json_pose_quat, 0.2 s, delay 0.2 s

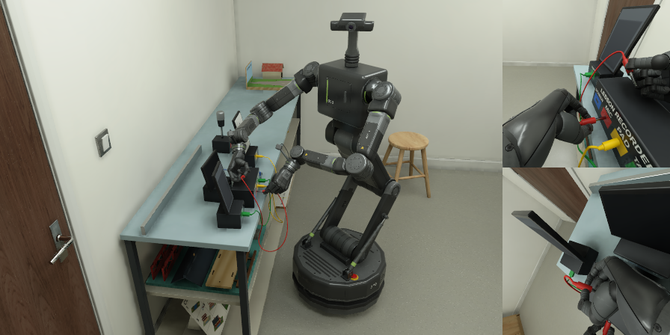R 579 -41 135, -3 94 -35, 80 -19 -57, 1, tips 18 35 106, 19 56 107, 7 46 62, -10 44 55, -22 42 50. L 481 -20 44, 51 -46 -72, -68 -74 0, 0, tips 13 -37 124, 16 -58 126, 7 -45 63, -10 -43 56, -22 -42 50. Base. Camera 1470 1347 1078, -49 -73 -47, -82 58 -5
{"right": {"position": [0.579, -0.041, 0.135], "rotation": [0.516, -0.731, -0.376, -0.243], "gripper": 0.001, "thumb": [0.018, 0.035, 0.106], "index": [0.019, 0.056, 0.107], "middle": [0.007, 0.046, 0.062], "ring": [-0.010, 0.044, 0.055], "little": [-0.022, 0.042, 0.050]}, "left": {"position": [0.481, -0.020, 0.044], "rotation": [0.133, 0.865, -0.337, 0.347], "gripper": 0.000, "thumb": [0.013, -0.037, 0.124], "index": [0.016, -0.058, 0.126], "middle": [0.007, -0.045, 0.063], "ring": [-0.010, -0.043, 0.056], "little": [-0.022, -0.042, 0.050]}, "base": [0.000, 0.000, 0.000]}

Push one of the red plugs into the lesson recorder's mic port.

{"right": {"gripper": 0.000, "thumb": [0.019, 0.044, 0.100], "index": [0.021, 0.046, 0.101], "little": [-0.022, 0.043, 0.050]}, "left": {"position": [0.483, -0.022, 0.043], "rotation": [0.131, 0.866, -0.332, 0.351], "thumb": [0.019, -0.064, 0.112], "index": [0.022, -0.028, 0.111], "ring": [-0.011, -0.043, 0.056]}}
